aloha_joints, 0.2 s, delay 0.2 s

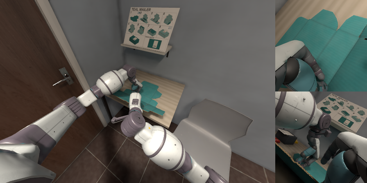R joints 53 13 -65 125 -29 -84 56, 590 159 932, 56 10 -82, 81 14 57, 35, tips 22 19 154, 22 96 155, 9 54 93. L joints 71 35 -44 83 56 -85 -9, 774 235 808, -29 23 -93, -72 60 36, 0, tips 22 -44 153, 24 -71 155, 8 -55 93. Torso joints 460. Base. Head 18 44. Camera 201 24 1423, 69 22 -69, 30 -95 0
[1.242, 0.608, -0.762, 1.446, 0.977, -1.481, -0.165, 0.00, 0.022, -0.044, 0.153, 0.024, -0.071, 0.155, 0.008, -0.055, 0.093, 0.926, 0.230, -1.138, 2.179, -0.499, -1.474, 0.972, 0.30, 0.022, 0.019, 0.154, 0.022, 0.096, 0.155, 0.009, 0.054, 0.093, 0.460, 0.000, 0.000, 0.000, 0.306, 0.764]

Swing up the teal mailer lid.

[1.237, 0.605, -0.769, 1.432, 0.967, -1.472, -0.168, 0.09, 0.022, -0.044, 0.153, 0.020, -0.097, 0.158, 0.008, -0.054, 0.093, 0.917, 0.229, -1.143, 2.174, -0.512, -1.472, 0.977, 0.28, 0.020, 0.022, 0.154, 0.022, 0.095, 0.155, 0.009, 0.054, 0.093, 0.460, 0.000, 0.000, 0.000, 0.306, 0.764]
